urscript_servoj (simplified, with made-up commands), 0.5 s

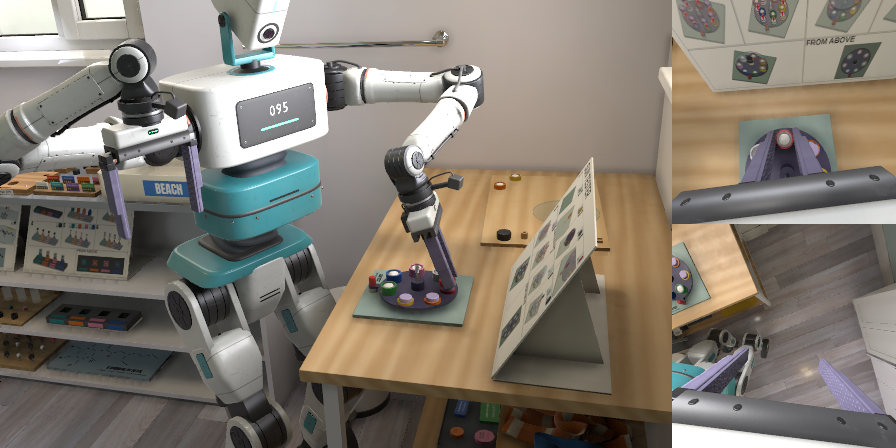R joints 170 83 -131 128 -58 115 -132, 262 -359 304, 0 0 -100, 0 -100 0, 128. L joints 92 29 -106 108 -111 83 -64, 473 138 56, 27 18 -95, 55 -83 0, 32. Torso joints 332. Base. Camera 1287 -889 748, -68 61 -40, 69 72 -7
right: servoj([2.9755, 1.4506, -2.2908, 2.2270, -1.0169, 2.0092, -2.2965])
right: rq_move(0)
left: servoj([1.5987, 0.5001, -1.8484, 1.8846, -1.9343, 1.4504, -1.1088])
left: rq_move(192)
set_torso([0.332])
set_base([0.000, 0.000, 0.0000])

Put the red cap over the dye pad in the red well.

left: servoj([1.5841, 0.4981, -1.8583, 1.8783, -1.9522, 1.4383, -1.1047])
left: rq_move(172)
set_base([0.000, 0.000, 0.0001])
